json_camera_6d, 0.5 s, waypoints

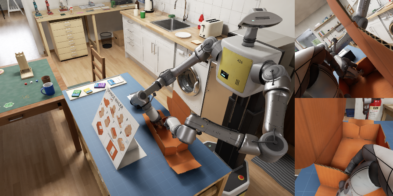R 105 166 1401, 52 56 65, 28 60 -75, 0, tips 19 43 121, 20 57 122, 7 49 68, -10 46 57. L 136 181 1201, -14 50 85, 32 84 -44, 26, tips 15 -21 122, 17 -80 124, 7 -47 81, -11 -44 71. Base. Camera 992, -1 -81 -59
{"right": {"position": [0.105, 0.166, 1.401], "rotation": [0.804, -0.573, -0.158, 0.282, 0.602, -0.747], "gripper": 0.000, "thumb": [0.019, 0.043, 0.121], "index": [0.020, 0.057, 0.122], "middle": [0.007, 0.049, 0.068], "ring": [-0.010, 0.046, 0.057]}, "left": {"position": [0.136, 0.181, 1.201], "rotation": [0.937, -0.210, 0.280, 0.320, 0.840, -0.439], "gripper": 0.026, "thumb": [0.015, -0.021, 0.122], "index": [0.017, -0.080, 0.124], "middle": [0.007, -0.047, 0.081], "ring": [-0.011, -0.044, 0.071]}, "base": [0.000, 0.000, 0.000]}

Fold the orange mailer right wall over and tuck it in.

{"right": {"position": [0.107, 0.171, 1.407], "rotation": [0.791, -0.587, -0.169, 0.283, 0.597, -0.751], "gripper": 0.000, "thumb": [0.021, 0.069, 0.108], "index": [0.025, 0.034, 0.106], "middle": [0.007, 0.049, 0.068], "ring": [-0.011, 0.047, 0.060]}, "left": {"position": [0.171, 0.236, 1.122], "rotation": [0.939, -0.216, 0.267, 0.318, 0.842, -0.436], "gripper": 0.025, "thumb": [0.015, -0.022, 0.122], "index": [0.017, -0.081, 0.123], "middle": [0.007, -0.047, 0.080], "ring": [-0.011, -0.044, 0.072]}, "base": [0.000, 0.000, 0.000]}
